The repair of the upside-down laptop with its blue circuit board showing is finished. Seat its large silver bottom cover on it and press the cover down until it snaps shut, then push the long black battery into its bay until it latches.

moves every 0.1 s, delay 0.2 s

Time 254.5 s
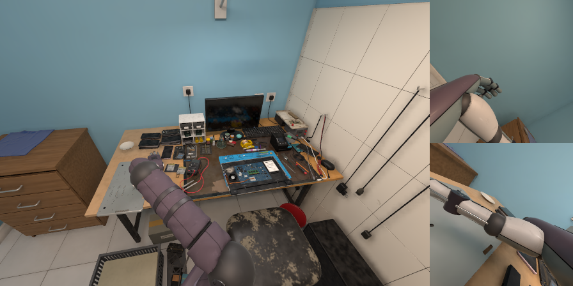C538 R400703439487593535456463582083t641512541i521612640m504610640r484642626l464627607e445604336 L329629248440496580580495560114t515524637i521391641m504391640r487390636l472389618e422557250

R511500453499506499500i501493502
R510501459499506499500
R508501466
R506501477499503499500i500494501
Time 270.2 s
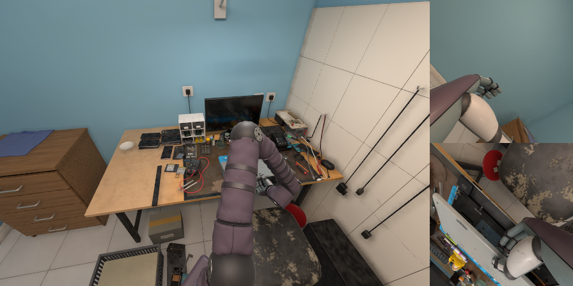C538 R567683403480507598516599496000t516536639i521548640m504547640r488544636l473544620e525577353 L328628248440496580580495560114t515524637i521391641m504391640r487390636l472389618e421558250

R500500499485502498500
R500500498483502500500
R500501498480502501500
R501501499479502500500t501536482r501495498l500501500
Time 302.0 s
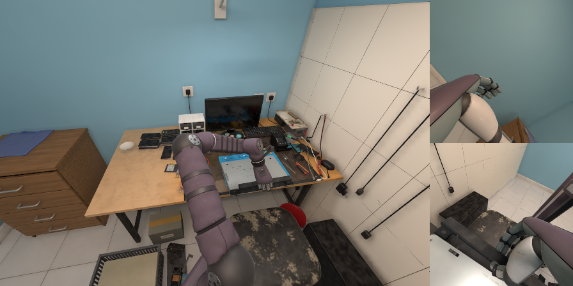C538 R570683391521592532528526408021t516526639i520563640m504561639r488560636l473561621e478590354 L328629248440496580580495560114t515524637i521391641m504391640r487390636l472389618e421558250

R500503499
hold
hold
R500499498
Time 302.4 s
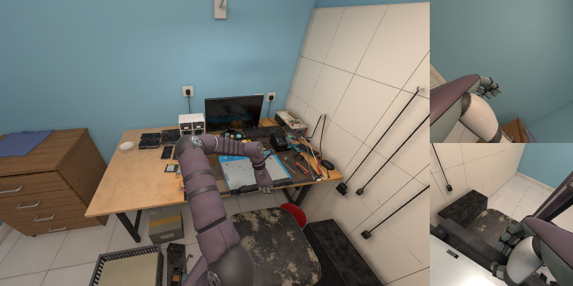C538 R571686391521592532527526407022t515525639i521562640m504561639r488560636l473561621e478591355 L328629248440496580580495560114t515524637i521391641m504391640r487390636l472389618e421558250

hold
R500502498
R500506499
R500509499
R500511499
R500510499
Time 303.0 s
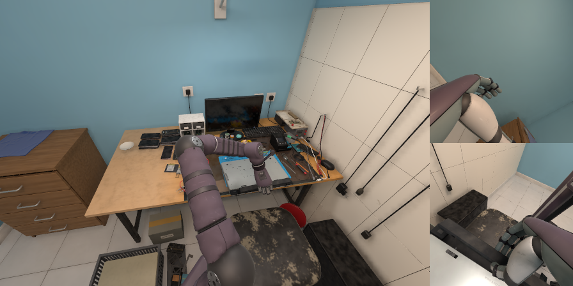C538 R571687391521592532527526407022t515525639i521562640m504561639r488560636l473561621e478592355 L328629248440496580580495560114t515524637i521391641m504391640r487390636l472389618e421558250

R500509499
R498505499
R496502498
R495499498
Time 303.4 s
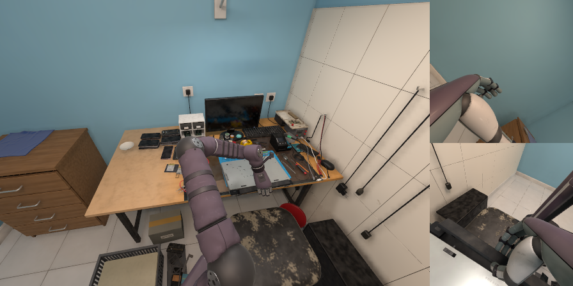C538 R571691391521592532527526407022t515525639i521562640m504561639r488560636l473561621e479595356 L328629248440496580580495560114t515524637i521391641m504391640r487390636l472389618e421558250

R495499497
R497501498500500502500
R499503498499500503500
R501505499499500505500
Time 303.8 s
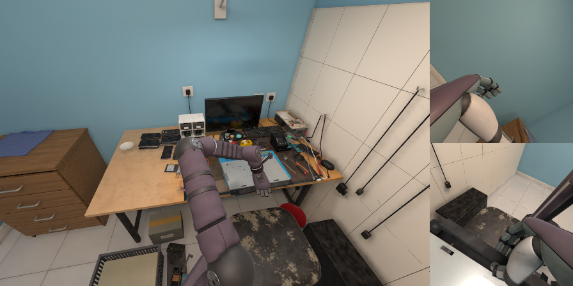C538 R569692391521592532527526407022t515525639i521562640m504561639r488560636l473561621e478595356 L328629248440496580580495560114t515524637i521391641m504391640r487390636l472389618e421558250

R501505499499500505500
R501504499
R502502499
hold
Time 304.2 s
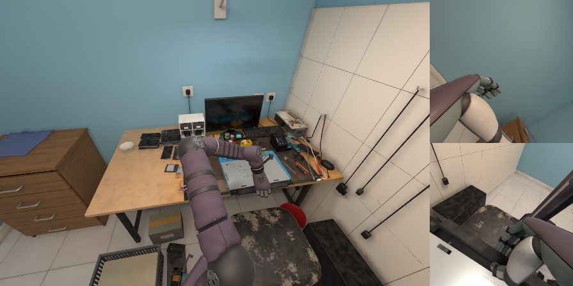C538 R569694391517593531526526407022t515525639i521562640m504561639r488560636l473561621e481594357 L328629248440496580580495560114t515524637i521391641m504391640r487390636l472389618e421558250

hold
hold
hold
hold
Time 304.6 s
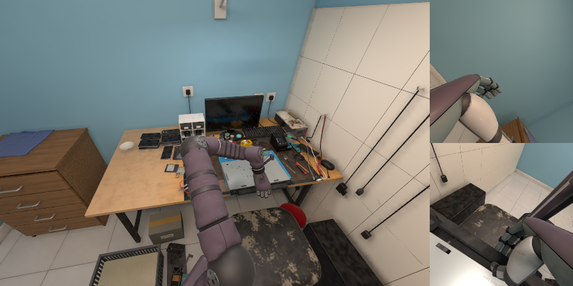C538 R569695391516594531526526407022t515525639i521562640m504561639r488560636l473561621e482594357 L328629248440496580580495560114t515524637i521391641m504391640r487390636l472389618e421558250

hold
R500498498
hold
Rt502534487i499481492
hold
hold
R500498500
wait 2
R500499500
hold
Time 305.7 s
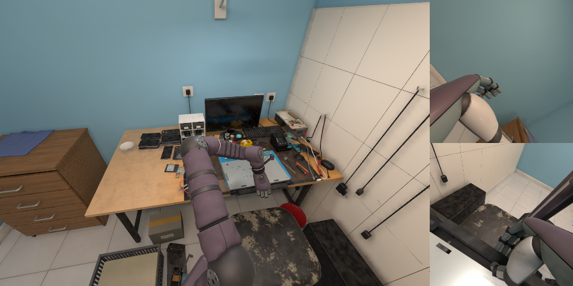C538 R569695391516594531526526407022t515525639i521562640m504561639r488560636l473561621e482594357 L328629248440496580580495560114t515524637i521391641m504391640r487390636l472389618e421558250

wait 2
Rt501526492i499485495m501491496r500497499
Rt500509498i500495499m500497499r500499500
Rt500499500i500501500m500501500r500501500l500501500
Rt500497500i500503500m500503500r500503500l500504500
R500499499t500497500i500504500m500504500r500504500l500505500
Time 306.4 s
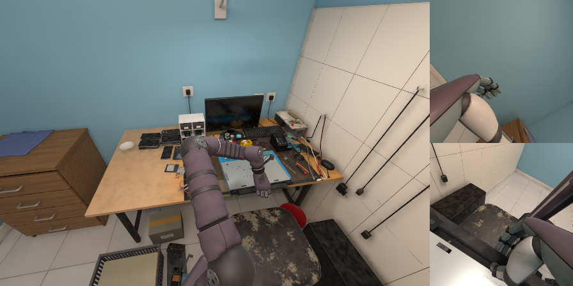C538 R569695391516594531526526407024t515523639i521563641m504562640r488561636l473561621e482594357 L328629248440496580580495560114t515524637i521391641m504391640r487390636l472389618e421558250

hold
Rt500497500i500501500r500502500
R500498498502500501500i500497500m500498500
R500497496504500501500
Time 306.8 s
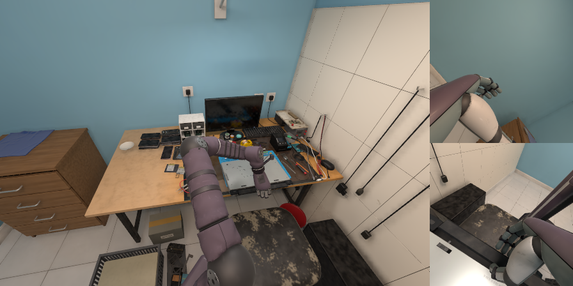C538 R569695391516594531526526407029t515522639i521567641m504566640r488565636l473566621e482595358 L328629248440496580580495560114t515524637i521391641m504391640r487390636l472389618e421558250

R500495496508500502500t500497500
R501495496511500502500
R500495499510500502500t500498500i500501500m500501500r500501500l500503500
R500496501507500501500
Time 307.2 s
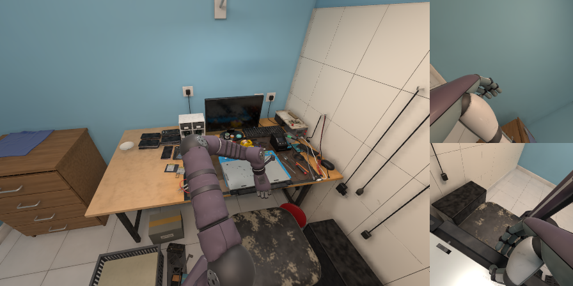C538 R569694391514591538525534409030t515519639i521564641m504564640r488565636l473566621e483590356 L328629248440496580580495560114t515524637i521391641m504391640r487390636l472389618e421558250

R499498503l500502500
R499498505
R499499505501500500500
R499499505m500499500
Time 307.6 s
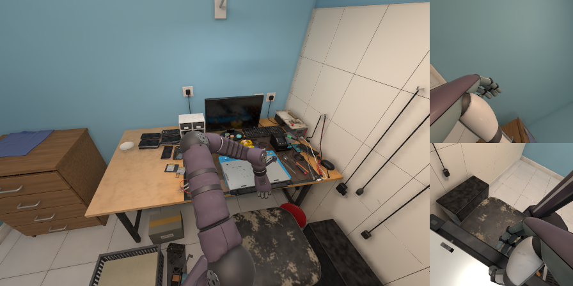C538 R569693392514589543525539411032t515518639i521565641m504565640r488566636l473569621e483588355 L328629248440496580580495560114t515524637i521391641m504391640r487390636l472389618e421558250

R500499503
hold
hold
R500499500m500499500
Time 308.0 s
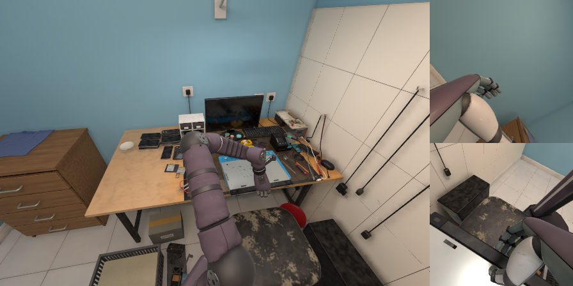C538 R569693394514589544525540412033t515518639i521566641m504566640r488566636l473569621e483588356 L328629248440496580580495560114t515524637i521391641m504391640r487390636l472389618e421558250

Ri499499499
hold
Ri500498499m500498500
R500499502i500498500
hold
Rm501498500
R499500502m501497500
hold
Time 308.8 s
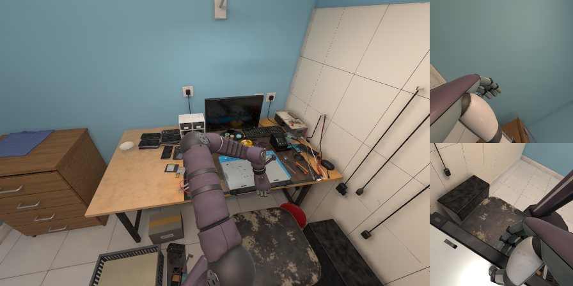C538 R569693394514589543525539411033t515518639i521566640m504566641r488566636l473569621e483588356 L328629248440496580580495560114t515524637i521391641m504391640r487390636l472389618e421558250

hold
R501493494t500487501i500512500m500510500r500513500l500512500
R503485486i500516500m500513500l500513500
R505472479m500515499r500511500l500511500
R505462478i500504500m500506500
R504456480m500501500l500501500
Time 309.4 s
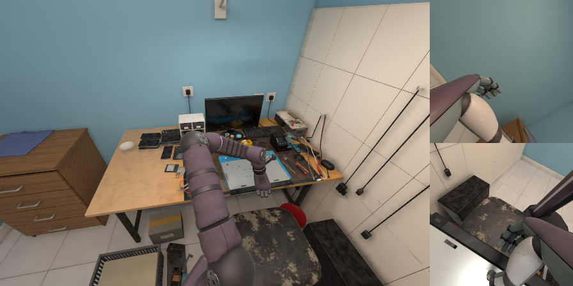C538 R569690392514589544525539412056t515506640i521579641m504577641r488578636l473581621e483585353 L328629248440496580580495560114t515524637i521391641m504391640r487390636l472389618e421558250

R503455483
R503459485i500499500m500499500
R503463487
R502469489
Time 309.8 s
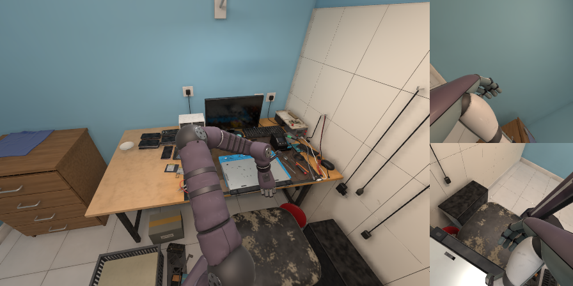C538 R570678386513589544525540412060t515505640i521580641m504580640r487580636l473583621e482577349 L328629248440496580580495560114t515524637i521391641m504391640r487390636l472389618e421558250

R502475492
R501484495
hold
R500497498
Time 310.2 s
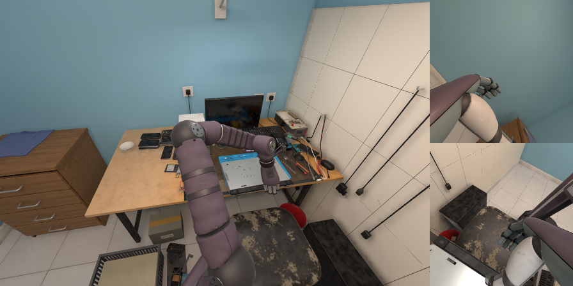C538 R571666383513589544525540412060t515505640i521580641m504580640r487580636l473583621e481570344 L328629248440496580580495560114t515524637i521391641m504391640r487390636l472389618e421558250

hold
hold
hold
hold
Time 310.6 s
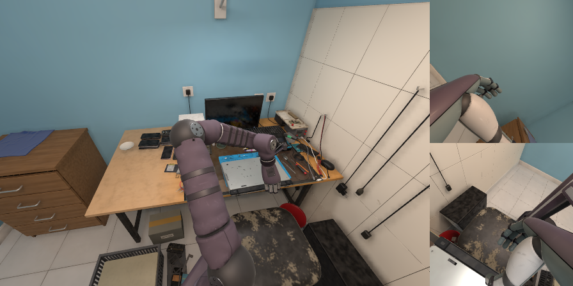C538 R571665382514589544525540412060t515505640i521580641m504580640r487580636l473583621e480570343 L328629248440496580580495560114t515524637i521391641m504391640r487390636l472389618e421558250

hold
hold
hold
hold
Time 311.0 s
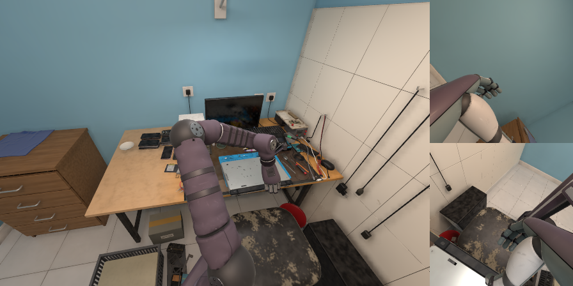C538 R571665382514589544525540412060t515505640i521580641m504580640r487580636l473583621e480570343 L328629248440496580580495560114t515524637i521391641m504391640r487390636l472389618e421558250

hold
hold
hold
hold
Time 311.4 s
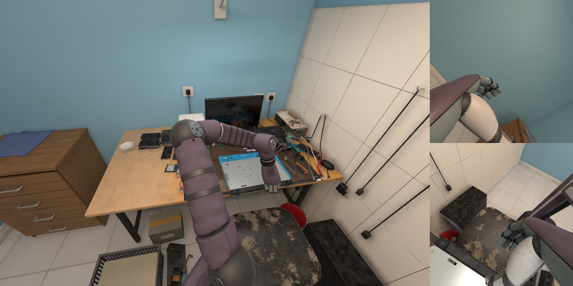C538 R571665382514589544525540412060t515505640i521580641m504580640r487580636l473583621e480570343 L328629248440496580580495560114t515524637i521391641m504391640r487390636l472389618e421558250

done
